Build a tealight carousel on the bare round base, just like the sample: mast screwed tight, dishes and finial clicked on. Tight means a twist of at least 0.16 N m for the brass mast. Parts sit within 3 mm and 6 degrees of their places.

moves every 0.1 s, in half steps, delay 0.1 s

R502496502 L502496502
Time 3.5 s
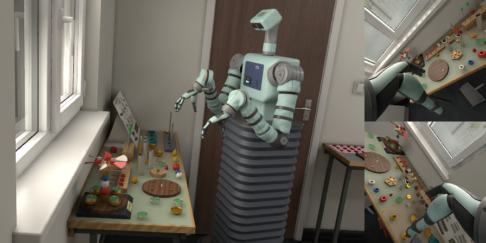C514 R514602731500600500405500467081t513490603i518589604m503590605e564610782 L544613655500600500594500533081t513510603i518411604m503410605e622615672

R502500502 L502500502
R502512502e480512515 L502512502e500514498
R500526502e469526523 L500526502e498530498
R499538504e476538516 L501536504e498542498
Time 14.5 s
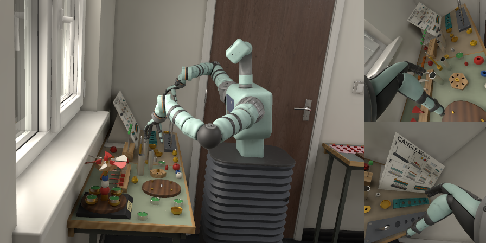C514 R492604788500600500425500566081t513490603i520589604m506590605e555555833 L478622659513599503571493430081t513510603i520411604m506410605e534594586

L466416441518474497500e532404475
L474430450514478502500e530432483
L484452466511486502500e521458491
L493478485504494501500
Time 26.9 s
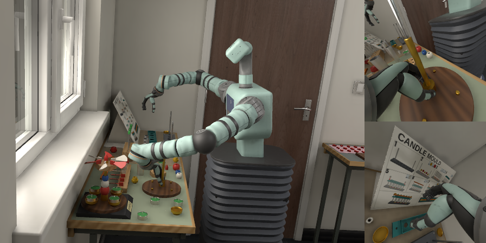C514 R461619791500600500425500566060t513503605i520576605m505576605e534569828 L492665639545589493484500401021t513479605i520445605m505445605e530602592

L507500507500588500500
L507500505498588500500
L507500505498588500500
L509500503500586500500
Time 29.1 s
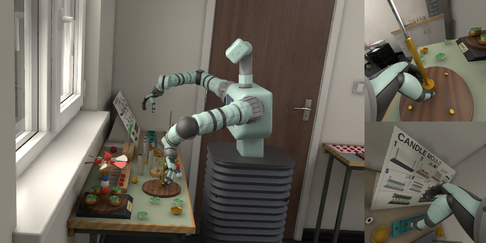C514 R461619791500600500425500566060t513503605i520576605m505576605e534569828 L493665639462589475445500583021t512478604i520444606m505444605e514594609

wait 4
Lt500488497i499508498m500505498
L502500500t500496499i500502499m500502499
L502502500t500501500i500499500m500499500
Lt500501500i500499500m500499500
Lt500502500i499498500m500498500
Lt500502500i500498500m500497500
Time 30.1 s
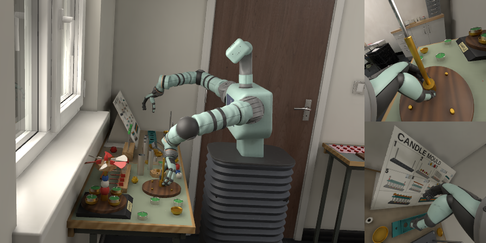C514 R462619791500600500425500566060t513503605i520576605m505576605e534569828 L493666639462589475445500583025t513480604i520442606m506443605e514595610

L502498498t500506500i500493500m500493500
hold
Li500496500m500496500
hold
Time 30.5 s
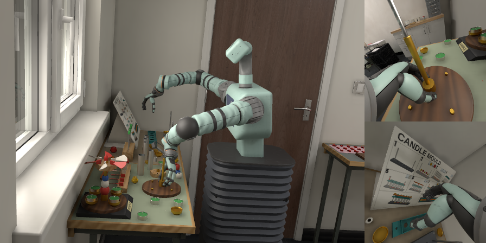C514 R461619791500600500425500566060t513503605i520576605m505576605e534569828 L493666639462589475445500583035t513484604i520436606m506437605e514595609

hold
hold
L502498500500496500500
L502498500502480500500
L500496502502460498500
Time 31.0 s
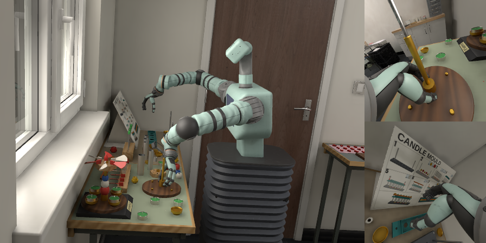C514 R462619791500600500425500566060t513503605i520576605m505576605e534569828 L493666639463589474442500581038t513486604i520435606m506436605e514595610

L498496502502438498500
L498496500502422498500
L496496503504416499500
L496496501504412499500
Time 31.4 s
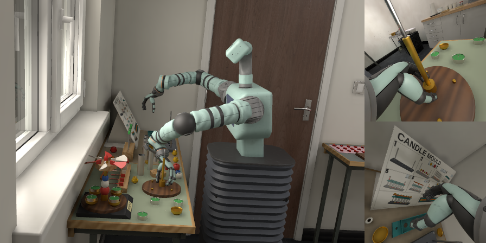C514 R461619791500600500425500566060t513503605i520576605m505576605e534569828 L493666639479590462413500550038t513486604i520435606m506436605e511592614

L496498499502408500500
L496498499502406500500
L497498496502408500500
L497498496500418500500t500496500i500505499m500503500
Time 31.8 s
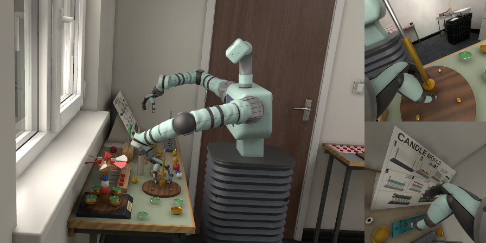C514 R461619791500600500425500566060t513503605i520576605m505576605e534569828 L493666640512591460404501472038t513486604i520435606m506436605e511591613

L497498496500438500500t500494500i500507499m500505500
L500498498500460500500i500506500
L502496498500480502500t500495500i500504500m500505500
Lt500501500i500504500m500505500
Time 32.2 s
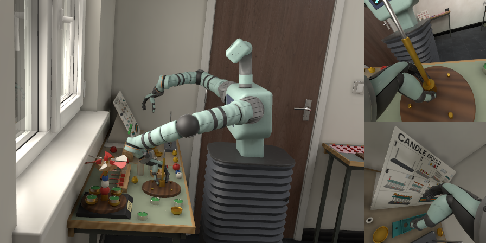C514 R462619791500600500425500566060t513503605i520576605m505576605e534569828 L492666639528590468424500435028t512481605i520442605m506440605e514592608

Li500505500m500505500
Li500505500m500505500
Li500499500m500505500
Lt501498500i499501500m499500500
Lt501491499i499505499m500503499
L502498498500504500500t501485497i499508498m500505497
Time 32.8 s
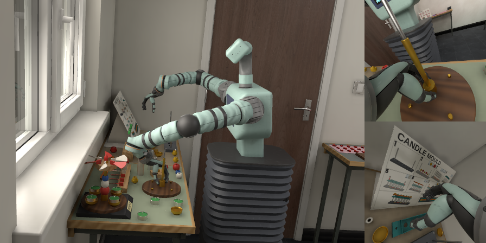C514 R462619791500600500425500566060t513503605i520576605m505576605e534569828 L492665640528591468424500435025t512483605i520444606m505446606e515592607

L504498499500520500500m500506497
L506498501500540500500t501486496i499509497m500508497
L506498501500562500500t501486497
L508498501500578500500i499508498m500507498
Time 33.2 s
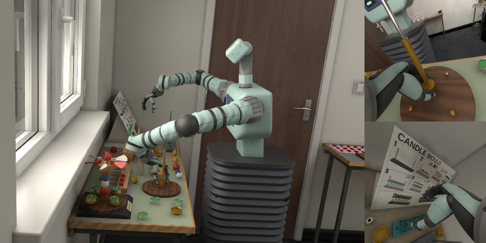C514 R461619791500600500425500566060t513503605i520576605m505576605e534569828 L493666640522591464415500447022t512480604i520446605m505447605e514592609

L508498499500584500500t501485497
L508498497500586500500t501483495i498509497m499508497
L508498497500586500500t501485496m499507497
L506498497500586500500t501486497i498508498
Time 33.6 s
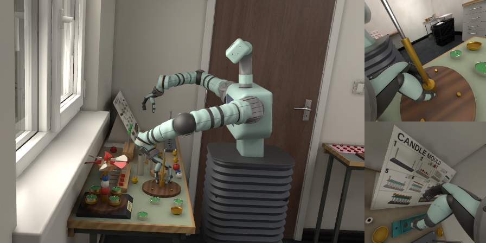C514 R462619791500600500425500566060t513503605i520576605m505576605e534569828 L493666639497591458400500508021t512480605i521446605m506447605e511592614

L505498495500586500500t501484496i498509497
L505498495500586500500t501483495i498511497m500509497
L505498495500586500500t502481494i498512496m500510496
L503498493500586500500
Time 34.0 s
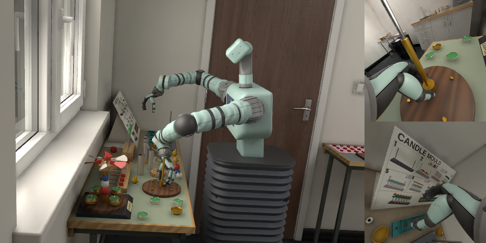C514 R462619791500600500425500566060t513503605i520576605m505576605e534569828 L493666639471591469427500569021t512480604i520446606m505446605e513593611

L503498493500586500500e536524450
L503500493502584500500
L501498496502574500500
L501498496500564502500e554518445
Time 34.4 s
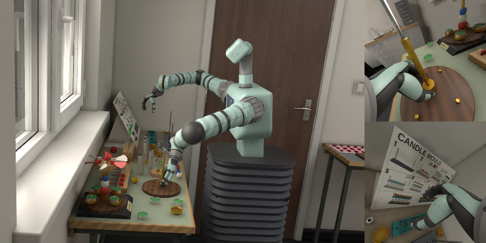C514 R461619791500600500425500566060t513503605i520576605m505576605e534569828 L493666639459591494486500599021t512479604i520446606m506446605e521598600

L501498496500550502500
L502498498500536500500
L502498500500520500500
hold
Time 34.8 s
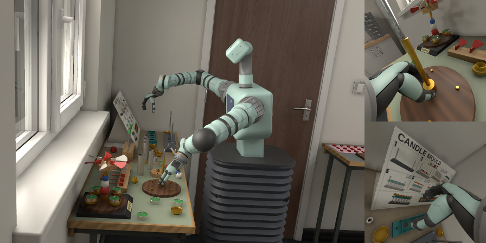C514 R462619791500600500425500566060t513503605i520576605m505576605e534569828 L493666638459591509523500597021t513480604i520446605m506446605e530599591

hold
Lt501487497i499508498m499507498
Lt500496499i500502499m500502499
L502498500502498500500t500501500i500499500m500499500
Lt500501500i500499500m500499500
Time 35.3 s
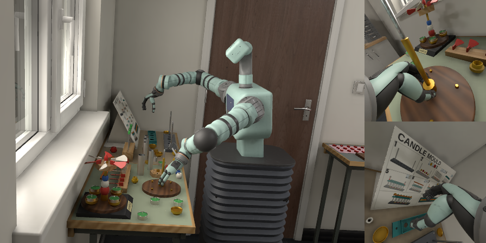C514 R461619791500600500425500566060t513503605i520576605m505576605e534569828 L493666638460591512528500596022t513480604i520445606m505446605e531599590

Lt500502500i499499500m500498500
Lt500502500i500498500m500498500
Lt500506500i500492500m500492500
Li500492500m500492500
Lt500502500
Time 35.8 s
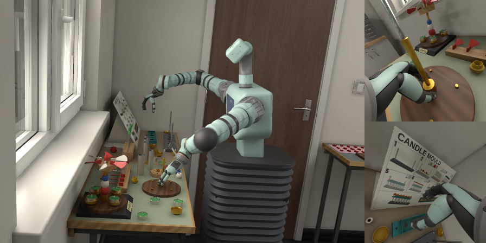C514 R461619791500600500425500566060t513503605i520576605m505576605e534569828 L493666638460591512528500596033t513485604i520439606m506440605e531599590

Li500498500
hold
hold
L502498500500496500500
L502498502500480500500
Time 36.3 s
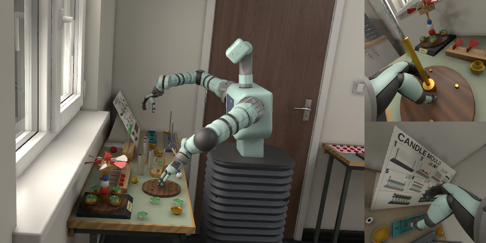C514 R462619791500600500425500566060t513503605i520576605m505576605e534569828 L493666638460591512527500596038t513486604i520435606m506436605e531599590

L503496504500462500500
L503496504500448500500
L503498506500438500500
L501496506500426500500
